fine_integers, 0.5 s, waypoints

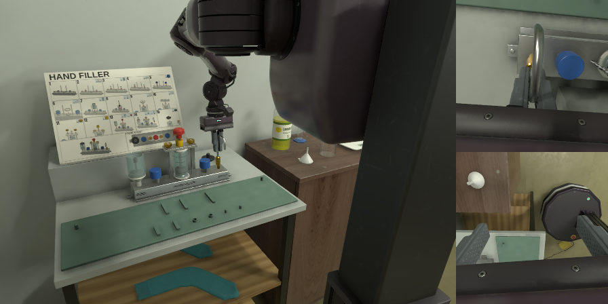R 418 -333 363, -1 0 -100, -96 -26 0, 110. L 586 100 117, -10 -1 -99, -16 99 0, 7. Camera -404 382 531, 88 -28 -39, -31 -95 1
41807,-33273,36293,-24958,19075,112,11000,58559,10020,11667,2412,-30265,71,676

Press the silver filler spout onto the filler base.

41979,-33258,36234,-24971,19084,129,11000,58408,10011,10995,2326,-30183,73,0
